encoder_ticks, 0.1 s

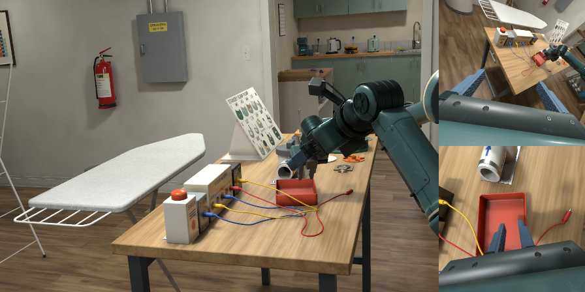R joints 19 69 -23 104 -142 98 99, 413 -534 930, 9 -53 -84, -99 -17 0, 26. L joints 50 48 -22 126 -93 76 17, 435 118 1173, 40 -74 -54, -76 -60 26, 110. Torso joints 430. Base. Camera 521 1094 1415, 10 -97 -22, -99 -8 -7
2269,2834,1782,3233,432,3164,3170,26,2618,2590,1796,3477,993,2913,2245,110,430,0,0,2048

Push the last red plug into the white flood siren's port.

2258,2857,1772,3249,465,3208,3279,26,2617,2590,1796,3477,993,2913,2245,110,430,0,0,2048
